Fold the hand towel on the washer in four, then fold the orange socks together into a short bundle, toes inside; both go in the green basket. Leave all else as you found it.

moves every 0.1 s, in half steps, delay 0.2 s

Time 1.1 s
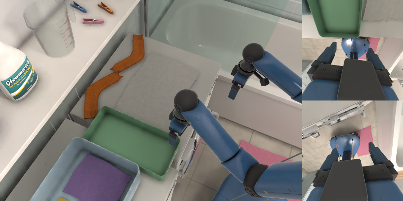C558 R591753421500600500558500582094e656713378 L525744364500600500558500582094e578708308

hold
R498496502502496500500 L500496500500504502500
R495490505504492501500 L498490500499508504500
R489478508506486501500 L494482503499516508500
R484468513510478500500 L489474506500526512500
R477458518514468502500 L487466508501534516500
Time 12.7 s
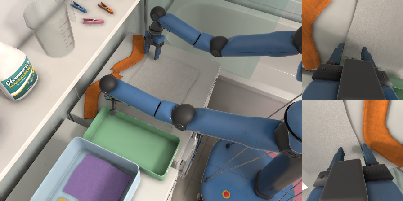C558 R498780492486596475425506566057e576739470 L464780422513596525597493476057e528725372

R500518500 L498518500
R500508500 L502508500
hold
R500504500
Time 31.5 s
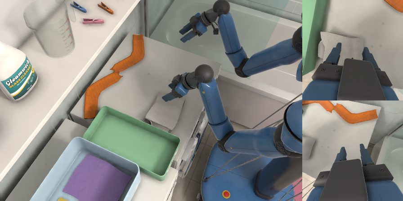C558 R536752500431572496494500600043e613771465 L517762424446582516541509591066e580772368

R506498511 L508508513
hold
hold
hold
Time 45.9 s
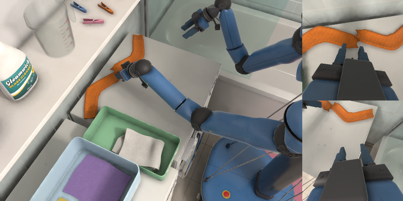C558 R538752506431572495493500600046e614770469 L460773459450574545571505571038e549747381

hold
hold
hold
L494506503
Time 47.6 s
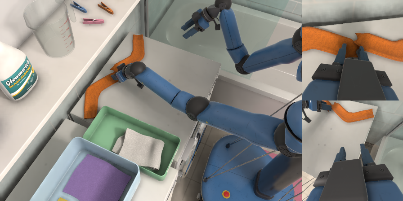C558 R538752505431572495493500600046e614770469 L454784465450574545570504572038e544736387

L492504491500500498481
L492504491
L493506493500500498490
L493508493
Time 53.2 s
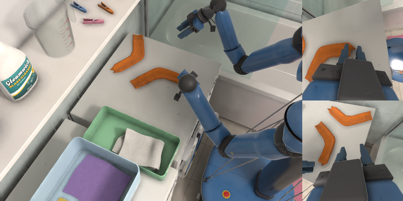C558 R531753506431572500500500600043e611769468 L544773452515574566572538442032e579774363

R416510467502518502500 L430456444502472502508
R415510463501516504500 L426458441504470501500
R415510463501516504500 L426458441505468503504
R415512465500516502500 L426458441503468504500
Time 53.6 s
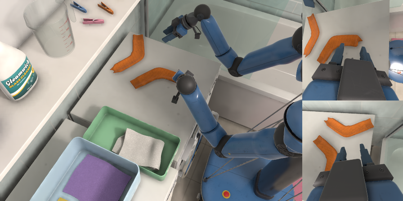C558 R512755501431572510515500599043e602767462 L532761442503572569580539455051e574773362

R415512465500516502500 L428460441502470502500
R417518461502516502500 L434468444502474500500
R420524456502514502500 L443474446502476500500
R422530454502512500500 L451482447502480500500
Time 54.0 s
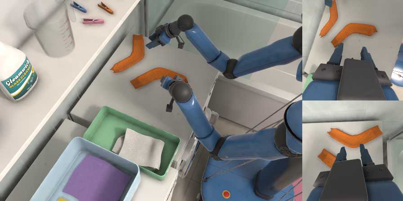C558 R493758493432571519527500596043e593763457 L516752429485570569588542477055e568771359

R423536452502512498500 L457486448500484498500
R423538450502512498500 L459486450499486496500
R423538452500512498500 L459488450499486496500
R426536453500512498500 L460490452499484496500
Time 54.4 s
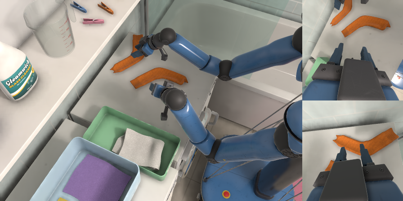C558 R475765484435571526536499593043e584757450 L504748417475570567591541491055e563769356

R432532456502510498500 L464490455500486498500
R450524466502508500500 L474492466500490498500
R470514479 L484494478500494498500
R487506492500502500500 L492496491
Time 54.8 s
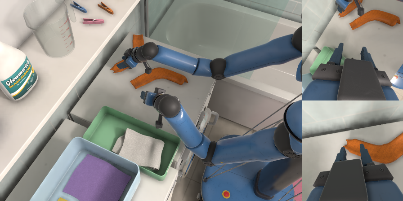C558 R459773474439572532544497590043e573746444 L495745407470571564592538501055e558768352

hold
hold
hold
R492508503
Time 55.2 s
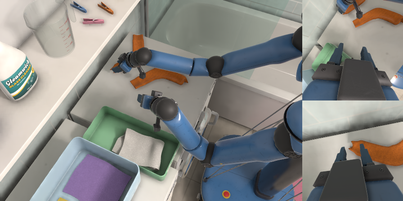C558 R454775471440572534546497589043e569741443 L493744404469571563593537503055e556767351

R481518509
R476528512
R478536512
R487534508
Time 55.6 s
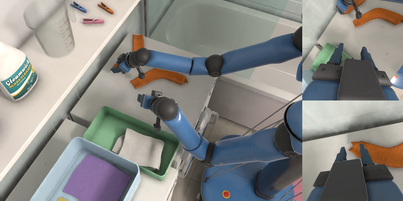C558 R453777472440572534546497589043e567738443 L493744404469571563593537503055e556767351

R496524503
R500512500
hold
hold
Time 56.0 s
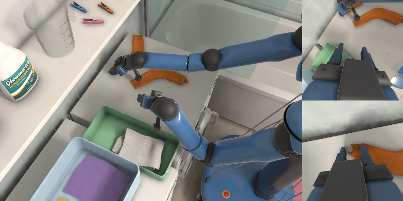C558 R449784474440572534546497589043e563731444 L493745404469571563593537503055e556767351

hold
R503504504498500500490
R505504507
R506504511500500498490
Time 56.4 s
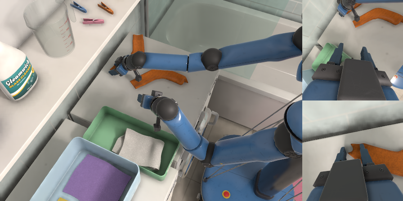C558 R449784474439572534546497589044e564731444 L493744404469571563593537503055e556767351

R506506513500500498490
R506506513500500500490
R506506513500500500490
R506506513498500498490
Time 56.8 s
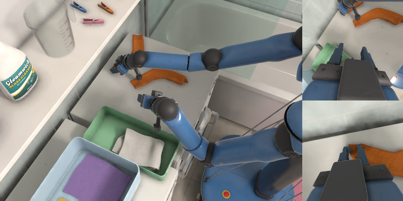C558 R450784476439572534546497589029e564732445 L493744404469571563593537503055e556767351

R508506513498500498490
R506508509500500498493
hold
R502508502
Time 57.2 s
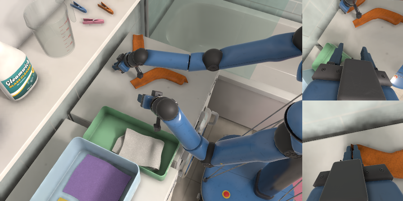C558 R451784478439572534546497589008e565734447 L493744404469571563593537503055e556767351

hold
hold
R505494505
R510484511502498498500
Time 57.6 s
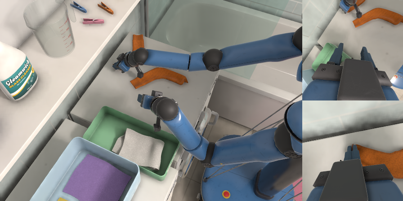C558 R451784479439572534546497589004e565734447 L493744404469571563593537503055e556767351

R517464516504494499500
R524444520506492499500
R530426523510488496500
R535414527513484496500
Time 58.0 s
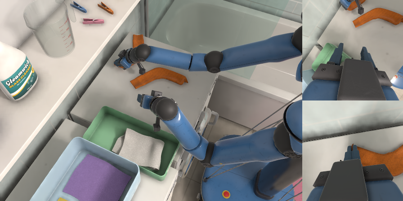C558 R454778481439572534543495590004e568738448 L493745404469571563593537503055e556767351

R537410526517478495500
R538412522521472495500
R542412520523468494500
R541414516526464496500
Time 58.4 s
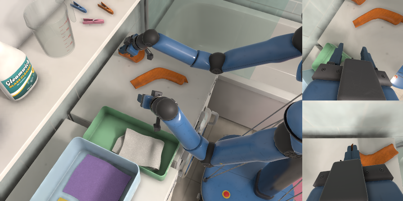C558 R462760487437570533530483594004e572744450 L493744404469571563593537503055e556767351

R537420506528462497500
R534430497529462501500
R526440486529460505500
R523450478528458508500
